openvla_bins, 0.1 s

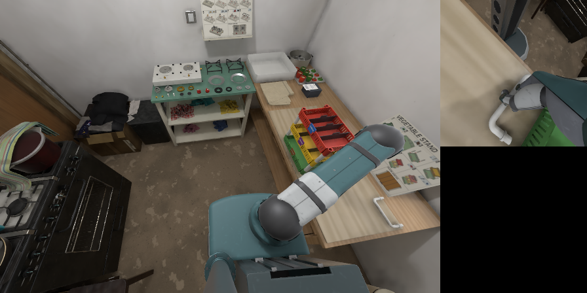R 601 222 932, 59 34 73, -79 44 43, 0, tips 41 53 113, 20 41 64, 5 41 112. Base. Head -4 58. Camera 935, 0 -54 -84

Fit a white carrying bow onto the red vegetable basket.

128 129 131 128 128 128 0 128 128 128 128 128 128 128 128 128 128 128 128 128 128
